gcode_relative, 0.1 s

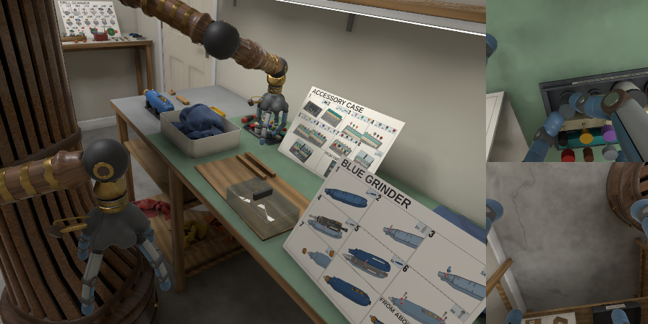R 503 -303 57, 0 0 -100, 0 100 0, 195, tips 0 -110 179, 109 0 179, 0 109 179, -109 0 179. L 598 600 48, 0 0 -100, -100 0 0, 17, tips 0 17 179, 116 0 177, 0 -19 179, -117 0 177. Base. Camera 903 -734 663, -26 83 -50, 94 34 7

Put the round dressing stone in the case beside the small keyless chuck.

T2 G91 G1 X0.0 Y1.0 Z-1.6 A0.0 B0.0 C0.0 S2.0
